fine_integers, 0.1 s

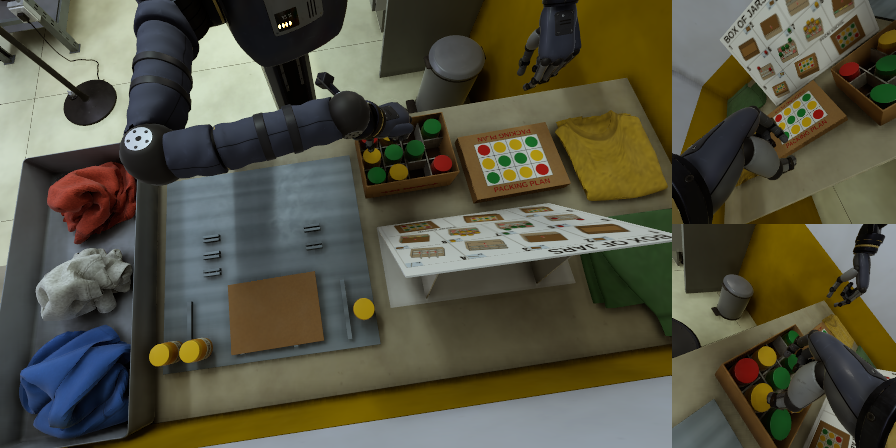R 427 55 110, 0 3 -100, -12 99 3, 42, tips 14 7 124, 15 86 125, 6 43 71, -10 41 60, -22 39 55. L 473 378 153, 0 0 -100, -94 33 0, 13, tips 15 -27 124, 15 -66 125, 7 -44 74, -10 -40 66, -22 -39 59. Base. Camera 729 -193 733, -27 8 -96, 47 88 -6
42743,5486,11046,-1900,31314,504,4219,1437,742,12429,1484,8587,12513,644,4335,7116,-976,4114,6044,-2177,3902,5523,47287,37792,15282,18206,-25579,-21,1277,1476,-2717,12434,1514,-6589,12539,666,-4400,7371,-991,-4046,6591,-2172,-3934,5914,0,0,0

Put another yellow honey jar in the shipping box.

45977,1294,11033,-394,31436,446,4304,1449,680,12426,1488,8635,12511,645,4342,7386,-976,4014,6544,-2077,3902,5723,47293,37776,15263,18214,-25584,-34,1279,1488,-2695,12437,1456,-6630,12511,661,-4392,7371,-995,-4052,6543,-2151,-3936,5917,-2,0,4
